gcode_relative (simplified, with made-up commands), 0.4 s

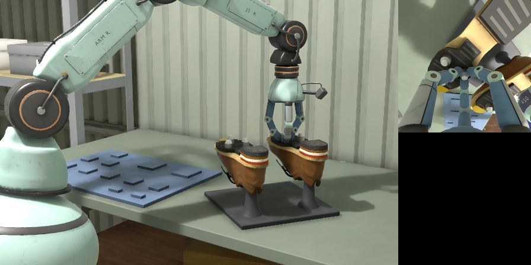R 494 -292 950, 0 0 -100, -92 38 0, 12, tips 0 -14 146, 11 7 146, -13 7 146. Base. Camera -780 -982 1295, 78 59 -23, 60 -80 -1

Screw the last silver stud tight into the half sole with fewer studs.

G91 G1 X-0.1 Y0.0 Z0.5 A-0.1 B-0.1 C5.7 S14.0
M100 (thumb) 0.0 -14.8 6.5
M100 (index) 18.6 7.9 9.9
M100 (middle) -16.9 12.8 10.3
